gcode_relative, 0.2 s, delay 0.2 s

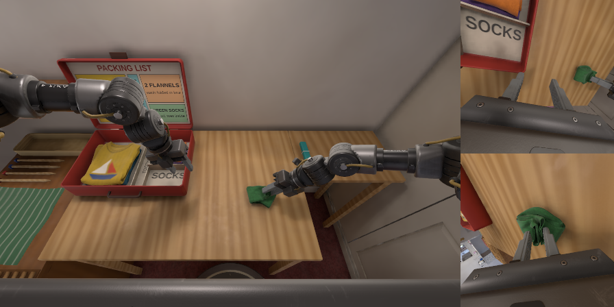R 443 -147 46, 3 62 -79, -4 -78 -62, 24. L 467 167 171, 4 -23 -97, 1 -97 23, 53. Base. Head 0 52. Camera 125 0 691, 62 0 -79, 0 -100 0

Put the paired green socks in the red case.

T1 G91 G1 X-0.4 Y-4.0 Z4.1
T2 G91 G1 X-3.2 Y-15.0 Z-4.5 A0.0 B0.0 C0.0 S53.5
